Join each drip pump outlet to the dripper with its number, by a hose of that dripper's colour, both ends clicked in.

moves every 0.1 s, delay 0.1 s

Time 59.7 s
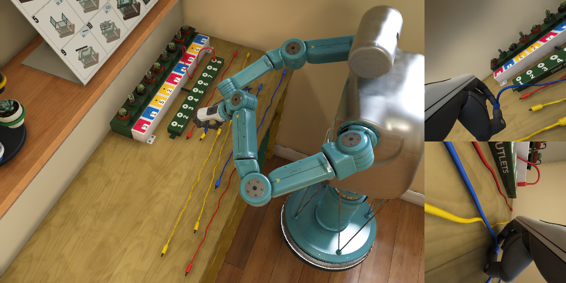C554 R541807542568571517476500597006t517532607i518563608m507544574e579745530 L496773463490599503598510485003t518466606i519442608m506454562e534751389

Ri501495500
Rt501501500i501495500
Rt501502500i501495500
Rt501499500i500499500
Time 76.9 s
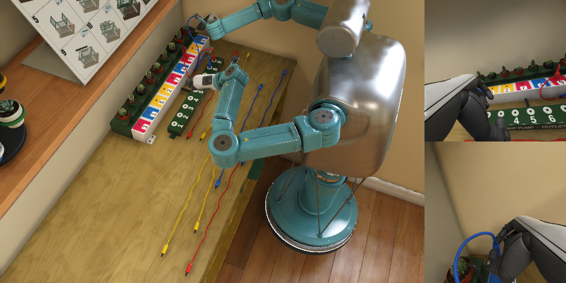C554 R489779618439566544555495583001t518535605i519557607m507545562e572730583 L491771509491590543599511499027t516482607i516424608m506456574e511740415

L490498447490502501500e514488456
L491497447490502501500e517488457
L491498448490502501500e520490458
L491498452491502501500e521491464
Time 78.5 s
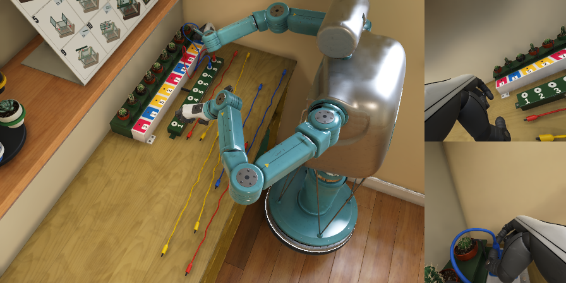C554 R485787612439564546556493583001t519535606i519557607m507545562e568739575 L483769468489598519599513489027t516482607i516424608m506456574e524732383

hold
R501500500
hold
R501501500e501505501
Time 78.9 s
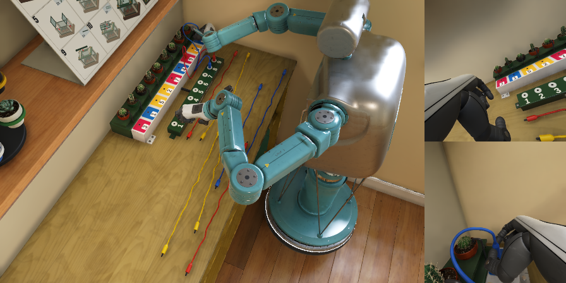C554 R485787611439564546556493583001t519535606i519557607m507545562e568739575 L483769468489598519599513489027t516482607i516424608m506456574e524731383

R500503500e501508500
R500506500e501508499
R500507499e500507498
R500505500
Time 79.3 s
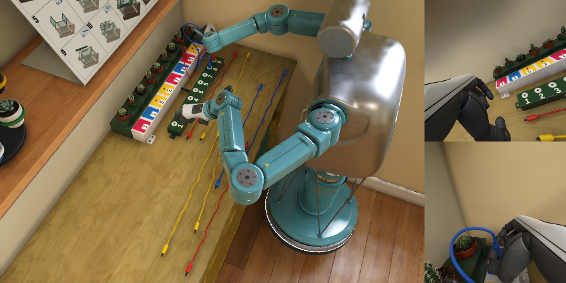C554 R485789611439564546556493583001t519535606i519557607m507545562e569741575 L483769468489598519599513489027t516482607i516424608m506456574e524732383

Rt500508497i501491495m500500501
R500503500t500510496i501489494
Rt501513495i502488493
Rt501514493i503486491
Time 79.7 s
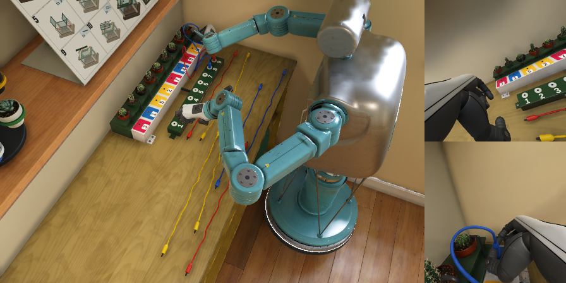C554 R485789611439564547556493583001t519535605i519557607m507545563e569742575 L483769468489598519599513489027t516482607i516424608m506456574e524731383

Rt501517491i504484489
R499506499t501517490i504483488
R499510498t501517491
R499511497e500511495
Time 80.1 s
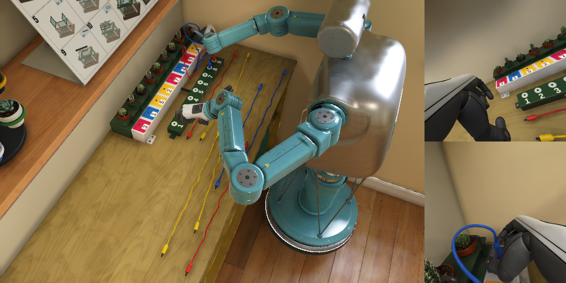C554 R485790612439564547556493583000t520536604i519557607m507545563e569743575 L484769468489598519599513489027t516482607i516424608m506456574e524731383

R499511498
R500512498
R500513497t501515494
R499515497
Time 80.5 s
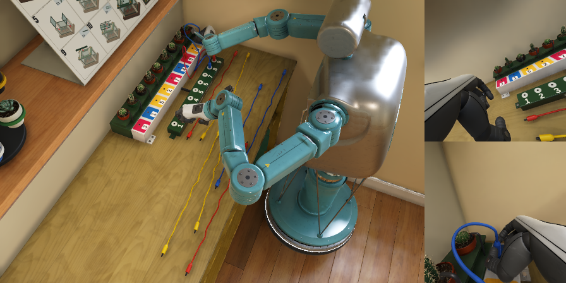C554 R485791612438563547556493583000t520537604i519557606m507545563e569745574 L484769467489598519599513489027t516482607i516424608m506456574e524731383

R499515497t500516492i503483490
R500512497
R501507498
R501506498
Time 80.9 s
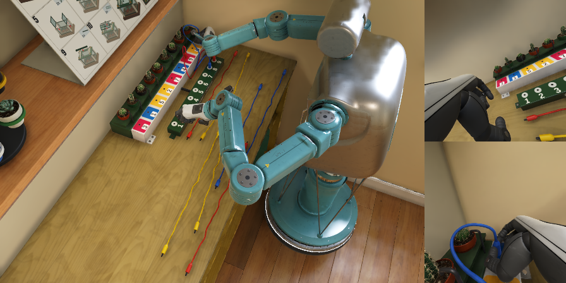C554 R485792611439563547556493583000t520537604i519557606m507545563e569746573 L484769467489598519599513489027t516482607i516424608m506456574e524731383

hold
hold
hold
Re503512499
Re504518498
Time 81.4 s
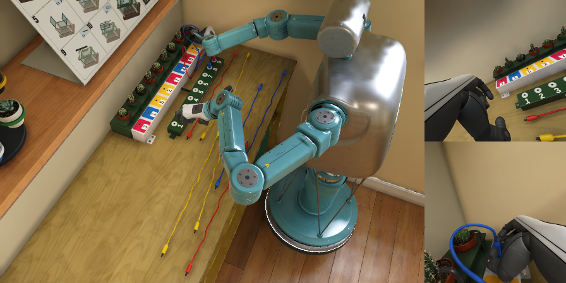C554 R485792611439564547556493583000t520537604i520557607m507545563e569745573 L484769468489598519599513489027t516482607i516424608m506456574e524731383

Re504518497
Re504517496
Re504517495
Re503516494
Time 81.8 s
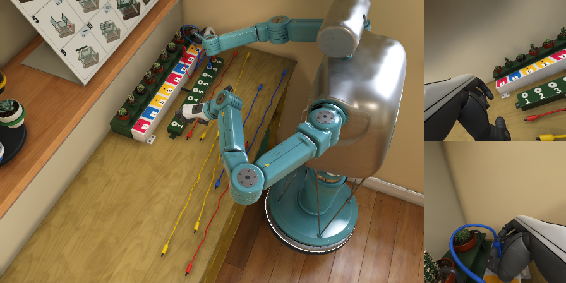C554 R485792611439564547556493583000t520537604i520557607m507545563e570752572 L484769468489598519599513489027t516482607i516424608m506456574e524731383

Re503516493
Re503516492
Re503516492
R501507499
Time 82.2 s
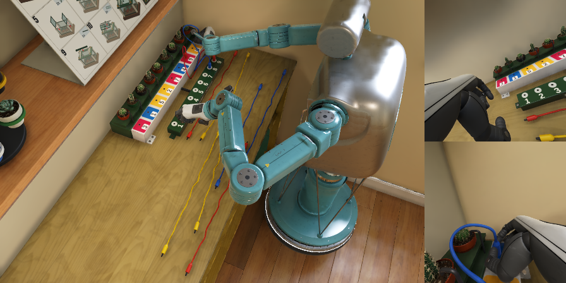C554 R485792611439564547556493583000t520537604i520557607m507545563e572757570 L484769468489598519599513489027t516482607i516424608m506456574e524731383

hold
hold
R501504499t500514493i502485491 L491502498492501501500t500499500i500502500
R501502499t500506497i501493497 L482503496485503502500t501493500i501507500
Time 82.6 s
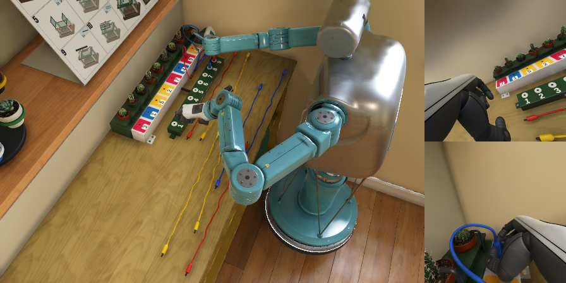C554 R485792611439564547556493583000t520537604i520557607m507545563e572759569 L484769468489598519599513489027t516482607i516424608m506456574e524732383

R501502499t500499500i500499500 L478503496482504502500i501503500
R501501498i500501500 L478503495481504502500t501494499i501505499m500500499
R505494495t500499500i500501499 L478502495481504502500t500502500i500502500m500501500
R510485492t500498499i500501499 L479503495481503502500t500501500i500505500
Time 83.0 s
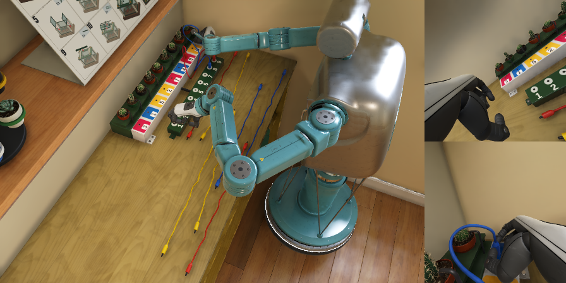C554 R485792611439564546556493583002t520535605i519559608m507545563e572759569 L475770465487599495597512481019t517476606i517429607m506456574e519731390

R513472490t500495500i500503499 L480502495482503503500t500499500e490494519
R514465490501499499500t498489501i498510500m500499505 L480503495482504503500t500497500i500503500
R510471494502496493500t497485503i497515500m500498507 L479503495482504502500t500496500
R505481497503492487500t496488502m500498508 L479504496481504502500t500496499i500504499m500499499
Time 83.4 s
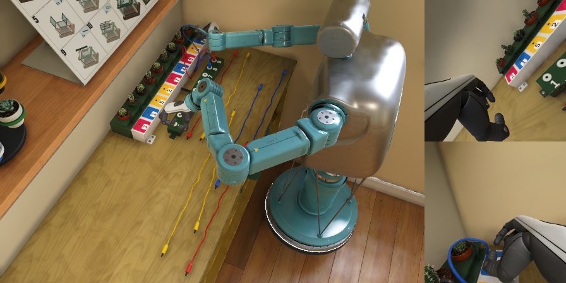C554 R490781607439564546555493583009t519530605i519564607m507545564e576760575 L466771462482593469596510473015t517475606i517433607m507457574e515729398

R502486497504490485500i498507500m500500506 L478503496481504503500t501489496i502511495m500500497
R502488496504490485500m500501504 L479503496482504502500t500499500i500501500m500499500
R501489494504489485500t500499500 L480503496482504502500t500501501i499497501m500500501
R501490492504489484500m500500502 L481503496483503502500i499494503
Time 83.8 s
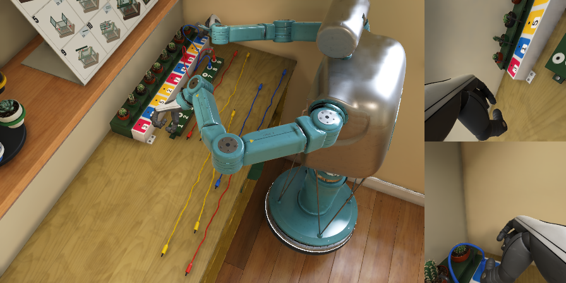C554 R492774605447574542540479589026t516518607i516576607m507543573e577757579 L456772459477581446594504466004t517468604i519440605m507457572e512728407

R500492490504490484500 L488502497490502502500
R499494489504490485500 L496501499497501501500
R499496487503489485500
R499497487503489485500
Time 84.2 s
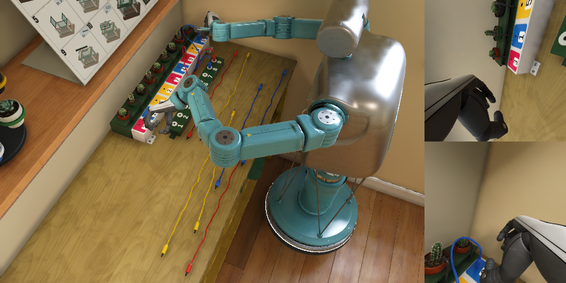C554 R493771601459583539519466592027t516518607i516576607m507543574e576753580 L451772458473571435593500462011t517472606i518435608m507456574e511728412

R499499487504489485500 L500501500500500500500
R498499487504490484500
R498500487504490484500 L500500500
R498501488504489485500
